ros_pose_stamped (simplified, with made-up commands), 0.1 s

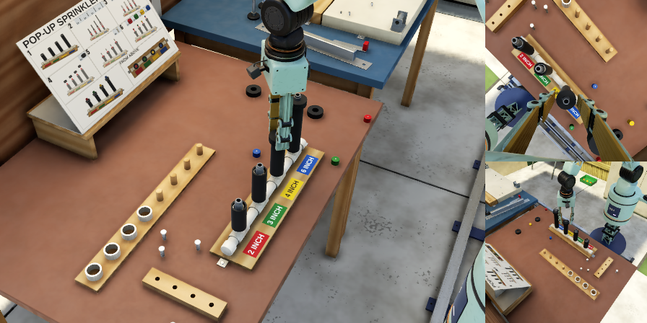R 668 -147 195, 0 0 -100, 64 -77 0, 60. Camera 251 834 1109, 34 -64 -69, -88 -47 0
pose: {position: {x: 0.6679, y: -0.1470, z: 0.1951}, orientation: {x: -0.941, y: -0.339, z: -0.001, w: 0.000}}
gripper: {position: 0.0602}

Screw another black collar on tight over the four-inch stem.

pose: {position: {x: 0.6680, y: -0.1472, z: 0.1952}, orientation: {x: -0.876, y: -0.482, z: -0.001, w: 0.000}}
gripper: {position: 0.0601}
